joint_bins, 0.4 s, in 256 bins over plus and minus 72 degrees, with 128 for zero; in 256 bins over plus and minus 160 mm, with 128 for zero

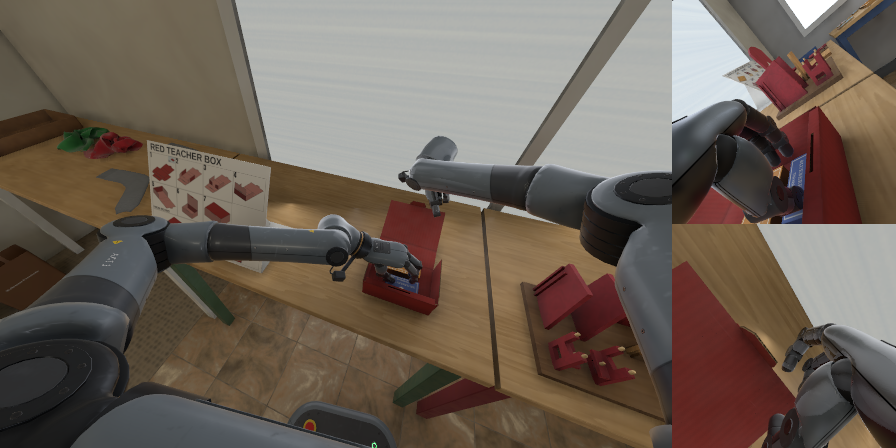R joints 90 37 -102 67 78 -71 53, 705 -192 82, -33 -33 -89, 94 -17 -29, 29, tips 17 15 108, 27 78 109, 6 44 75, -13 40 67. L joints 54 51 -72 117 87 -22 -24, 459 -88 54, 4 -42 -91, -7 90 -42, 33, tips 17 -23 123, 26 -73 125, 6 -73 125, -13 -40 67. Torso joints 609. Base. Head 11 46. Camera 129 16 565, 68 14 -72, 20 -98 0

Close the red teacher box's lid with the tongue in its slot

128 134 127 143 125 125 136 78 128 128 128 128 128 128 128 128 128 128 128 128 128 128 128 128 129 128 128 133 127 130 128 128 128 128 128 128 128 128 128 128 128 128 128 128 128 128
